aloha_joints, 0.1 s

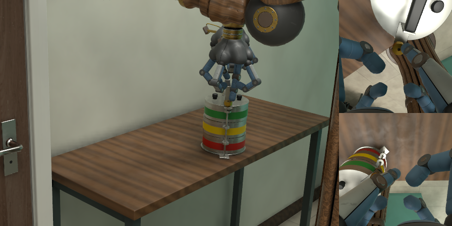R joints 67 91 -95 126 88 -85 -163, 546 -308 218, 0 0 -100, -74 -67 0, 14, tips 0 0 179, 34 0 132, 0 34 132, -35 0 132. L joints 10 102 -102 126 93 -73 -151, 406 -103 218, 0 0 -100, 10 -99 0, 44, tips 0 29 189, 34 0 132, 0 -35 133, -35 0 132. Torso joints 416. Camera -506 1327 711, 59 -74 -32, -77 -63 4
[0.182, 1.788, -1.785, 2.191, 1.625, -1.273, -2.632, 0.22, 0.000, 0.029, 0.189, 0.034, 0.000, 0.132, 0.000, -0.035, 0.133, -0.035, 0.000, 0.132, 1.169, 1.592, -1.657, 2.200, 1.534, -1.487, -2.842, 0.07, 0.000, 0.000, 0.179, 0.034, 0.000, 0.132, 0.000, 0.034, 0.132, -0.035, 0.000, 0.132, 0.416]

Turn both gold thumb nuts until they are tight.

[0.239, 1.807, -1.790, 2.283, 1.612, -1.252, -2.329, 0.10, 0.000, 0.003, 0.181, 0.035, 0.001, 0.132, 0.000, -0.035, 0.133, -0.035, 0.000, 0.132, 1.127, 1.594, -1.660, 2.258, 1.523, -1.489, -2.836, 0.07, 0.000, 0.000, 0.179, 0.035, 0.000, 0.132, 0.000, 0.034, 0.133, -0.035, 0.000, 0.133, 0.416]
